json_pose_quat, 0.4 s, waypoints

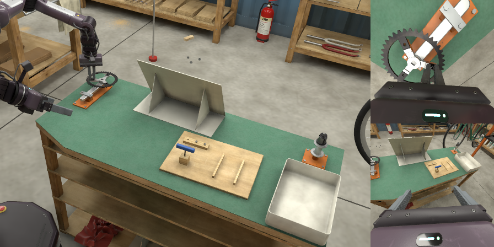R 451 -210 1261, 66 45 -59, 67 -72 20, 110. L 391 547 910, 0 0 -100, -98 -22 0, 9. Base. Camera 791 -1211 1992, 5 79 -61, 100 0 7
{"right": {"position": [0.451, -0.210, 1.261], "rotation": [0.076, -0.813, -0.369, -0.444], "gripper": 0.110}, "left": {"position": [0.391, 0.547, 0.910], "rotation": [0.001, 0.781, -0.624, 0.000], "gripper": 0.009}, "base": [0.000, 0.000, 0.000]}

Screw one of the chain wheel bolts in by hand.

{"left": {"position": [0.391, 0.548, 0.910], "rotation": [0.001, 0.782, -0.624, 0.000], "gripper": 0.025}}
